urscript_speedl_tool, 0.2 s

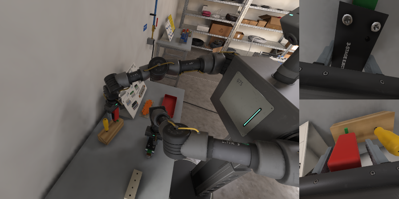R -156 698 571, 0 100 0, -46 0 -89, 70. L 111 810 456, 0 100 0, -96 0 28, 56. Base. Camera 862, 8 68 72, 99 -11 0

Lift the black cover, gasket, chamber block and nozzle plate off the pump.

speedl(in_tool([0.002, -0.002, -0.004, 0.00, 0.00, 0.00]), a=5) # right
rq_move(93) # right
speedl(in_tool([0.000, -0.002, 0.000, 0.01, 0.00, 0.00]), a=5) # left
rq_move(149) # left
set_base([0.000, 0.000, 0.00])
